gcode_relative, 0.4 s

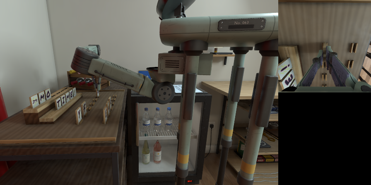R 670 -194 954, 0 0 -100, -96 -29 0, 7. Base. Camera 143 730 1200, 24 -94 -26, -97 -25 0

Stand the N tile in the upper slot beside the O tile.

G91 G1 X8.9 Y17.3 Z39.5 A0.0 B0.0 C0.0 S0.1
